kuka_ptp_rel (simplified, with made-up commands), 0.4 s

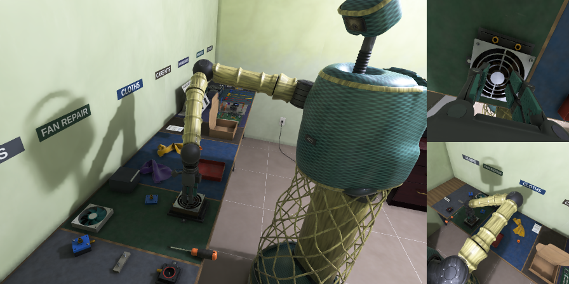R joints 101 41 51 111 -94 -57 -75, 666 -176 83, 0 1 -100, -60 -80 -1, 44. Torso joints 820. Base. Camera 941 659 858, -36 -80 -48, -92 38 6

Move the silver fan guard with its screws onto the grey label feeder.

PTP_REL {A1 -0.67, A2 -0.18, A3 -0.12, A4 -0.33, A5 -0.55, A6 0.42, A7 0.18}
